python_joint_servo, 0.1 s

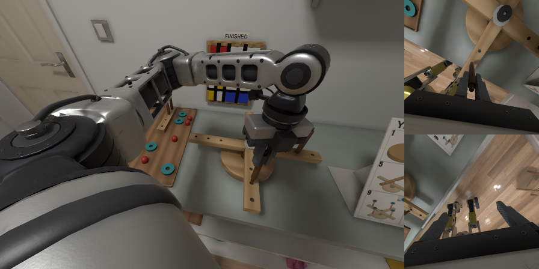R joints 115 50 -92 117 -68 97 -112, 363 -178 269, 0 0 -100, 0 -100 0, 110. L joints 91 43 -78 123 97 -100 -46, 347 136 198, 0 0 -100, 81 -59 0, 15. Torso joints 393. Base. Head 49 41. Camera 95 64 474, 49 57 -66, 76 -65 0
right.servo_j([2.000, 0.866, -1.611, 2.037, -1.192, 1.699, -1.951])
right.gripper.move(0.110)
left.servo_j([1.585, 0.753, -1.366, 2.141, 1.701, -1.747, -0.803])
left.gripper.move(0.015)
torso.move(0.393)
base.move(0.000, 0.000, 0.000)
head.move(0.859, 0.721)

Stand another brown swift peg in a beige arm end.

left.servo_j([1.568, 0.753, -1.376, 2.144, 1.677, -1.735, -0.806])
left.gripper.move(0.000)
